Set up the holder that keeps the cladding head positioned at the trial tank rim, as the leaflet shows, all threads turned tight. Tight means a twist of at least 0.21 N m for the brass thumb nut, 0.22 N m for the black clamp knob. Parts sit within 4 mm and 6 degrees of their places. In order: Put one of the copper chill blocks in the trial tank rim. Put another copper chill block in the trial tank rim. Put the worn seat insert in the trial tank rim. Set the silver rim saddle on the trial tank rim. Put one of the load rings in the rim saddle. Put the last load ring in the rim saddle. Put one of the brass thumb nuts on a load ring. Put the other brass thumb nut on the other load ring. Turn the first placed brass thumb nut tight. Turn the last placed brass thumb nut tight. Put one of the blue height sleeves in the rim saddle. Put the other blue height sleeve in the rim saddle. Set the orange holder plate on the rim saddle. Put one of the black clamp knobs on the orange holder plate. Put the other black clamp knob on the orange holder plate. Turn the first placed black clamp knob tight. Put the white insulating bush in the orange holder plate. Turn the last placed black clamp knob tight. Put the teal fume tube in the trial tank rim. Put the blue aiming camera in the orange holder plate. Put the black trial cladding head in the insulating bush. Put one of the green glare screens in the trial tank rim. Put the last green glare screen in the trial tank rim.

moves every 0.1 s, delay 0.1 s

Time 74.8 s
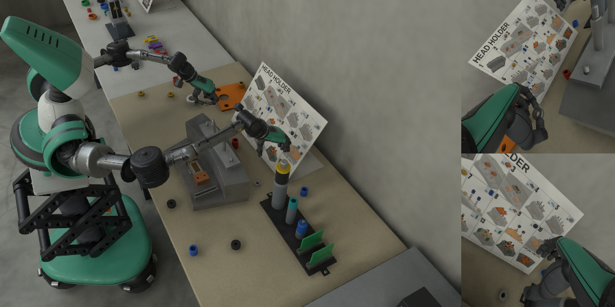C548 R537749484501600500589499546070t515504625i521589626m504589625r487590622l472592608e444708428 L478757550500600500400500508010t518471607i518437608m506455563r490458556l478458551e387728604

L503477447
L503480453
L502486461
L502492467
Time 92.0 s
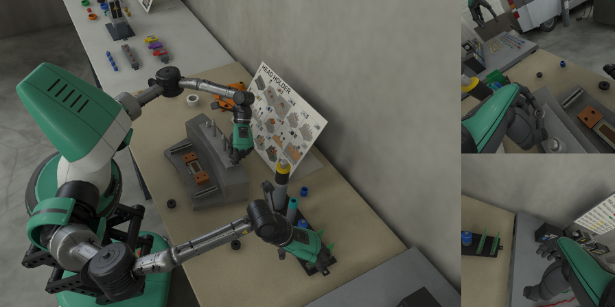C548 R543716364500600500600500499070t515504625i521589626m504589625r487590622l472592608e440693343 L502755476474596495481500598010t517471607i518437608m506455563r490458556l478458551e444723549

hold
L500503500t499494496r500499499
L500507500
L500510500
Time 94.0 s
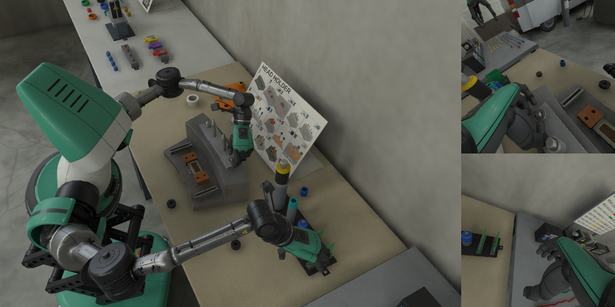C548 R543716364500600500600500499070t515504625i521589626m504589625r487590622l472592608e440693343 L502755476474596495481500598021t517478606i517428608m506457574r490459565l478461558e444724549

L500478500r500501501
L499474501l501500501e503488497
L497469503
L495463507
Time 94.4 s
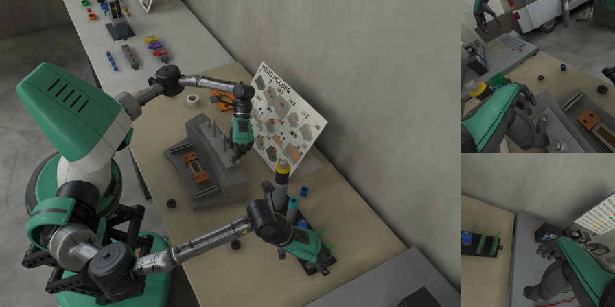C548 R543716364500600500600500499070t515504625i521589626m504589625r487590622l472592608e440693343 L502745477474596495481500598021t517478606i517428608m506457574r490460566l479461560e445720548

L494463511500499500500
L492470514501497499500
L492479514501497499500
L493486512500497499500
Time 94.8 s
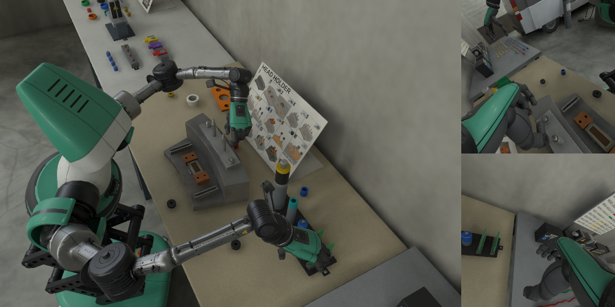C548 R543716364500600500600500499070t515504625i521589626m504589625r487590622l472592608e440693343 L499733482476597495478499598021t517478606i517428608m506457574r490460566l479461560e442717550

L496492507
L498496503
hold
hold
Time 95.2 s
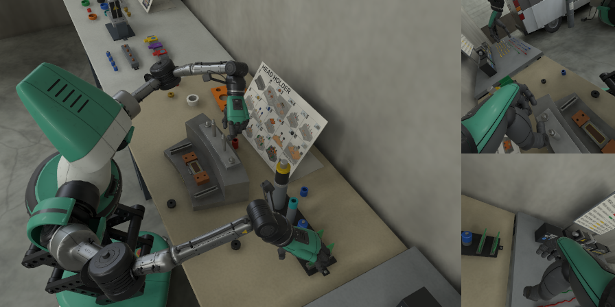C548 R543716364500600500600500499070t515504625i521589626m504589625r487590622l472592608e440693343 L498731484476597494477500597021t517478606i517428608m506457574r490460566l479461560e441716551

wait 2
Lt501502504i500496506m500500505
Lt501510513i501486514m499498521
Lt501522517i501474516m498478542
Lt500529512i504473509m500445544
Lt500523504i505486503m501446528
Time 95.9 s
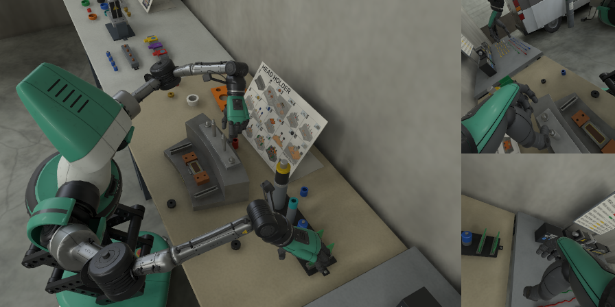C548 R543716364500600500600500499070t515504625i521589626m504589625r487590622l472592608e440693343 L498731484476597494477500597053t518494622i517405625m505447608r490460566l479461560e441716551

Lt498512499i506495499m502463509
Lt498505499i504498500m501483500
Li502498499
Lt499501500
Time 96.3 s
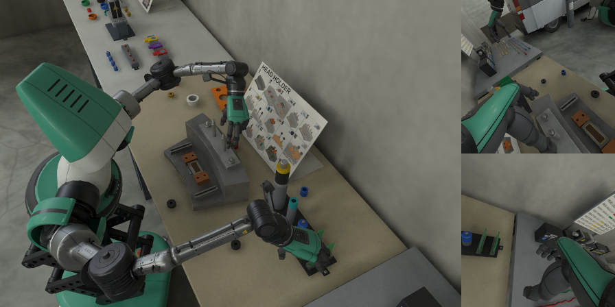C548 R543716364500600500600500499070t515504625i521589626m504589625r487590622l472592608e440693343 L498731484476597494477500597096t516512623i524396625m506396626r490460566l479461560e441716551

L499499501t499498501i500503501m500502500
L499493502t500492501i500509501m500508500
L499487504t500488501i500515501m500512500
L498483512500498500500t500488501i500512500m500511500
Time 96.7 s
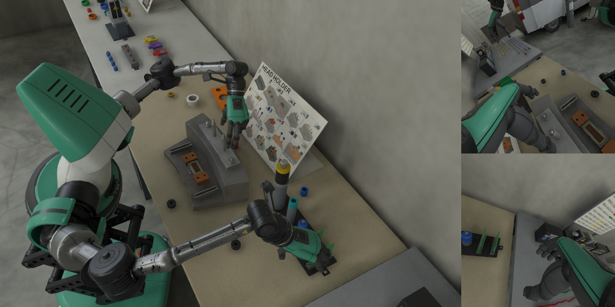C548 R543716364500600500600500499070t515504625i521589626m504589625r487590622l472592608e440693343 L498730484476597494477500597091t515507624i524402626m506400625r490460566l479461560e441716551

L495485523501497499500t500487500i500510500m500512500e488494508
L493493537501495498500t500487500i500511500m500512500e479498515
L490503546501494498500t500488500m500512500e471504520
L489514555501492498500t500492500i500504500m500504500r500500499l500500499
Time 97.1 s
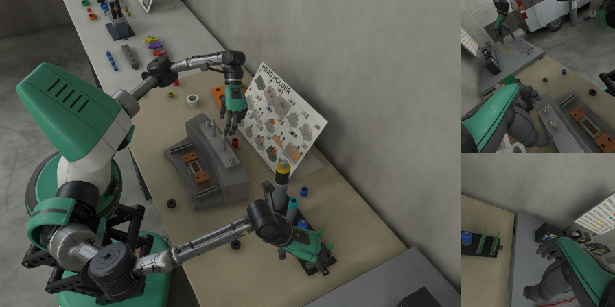C548 R543716364500600500600500499070t515504625i521589626m504589625r487590622l472592608e440693343 L497725495478597494472500596060t515491624i524417626m506415625r490460566l479461560e434715556

L489520560501491497500t499500500i500501500m500501500r500499500l500501500
L488523563501491497500t499500500i500501500m500502500l500501500
L487524563501491498500t501488498i499508499m500508498r500500499l500500499
L485524562502491498500t500499500i500501500m500502500r500500501l500499500
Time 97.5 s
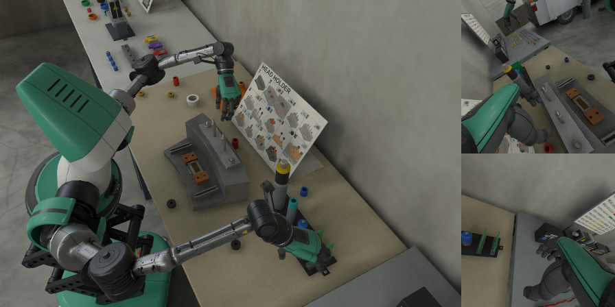C548 R543716364500600500600500499070t515504625i521589626m504589625r487590622l472592608e440693343 L493734519483598492460500592052t515487624i524420626m506420625r490459566l479462560e418720564

L483525561502491497500t500501500
L480525561502491497500r500500501l500500501
L477525560502491498500
L473525558502491498500
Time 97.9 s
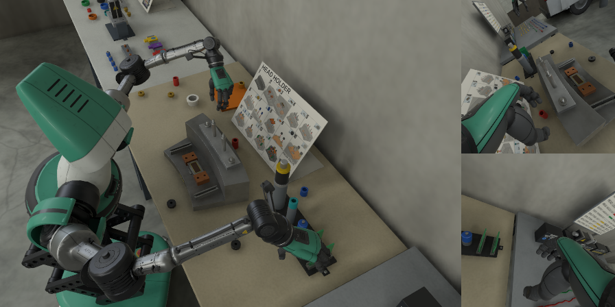C548 R543716364500600500600500499070t515504625i521589626m504589625r487590622l472592608e440693343 L487744544487599492449500586050t515485624i524421626m506421625r490460566l479461560e402723568

L469525555503491498500e462505502
L466525553503491498500e461506499
L463525551502491498500e463507497
L460524549502491498500e463506495
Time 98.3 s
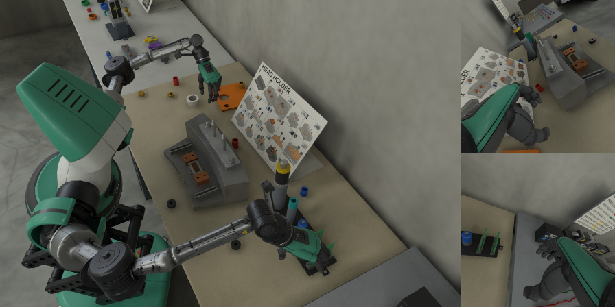C548 R543716364500600500600500499070t515504625i521589626m504589625r487590622l472592608e440693343 L475754567491599494438500579050t515486624i524421626m506421625r490460566l478461560e387725568

L457524547503491498500
L455524545503491498500
L452525544502491498500
L452524542502491498500
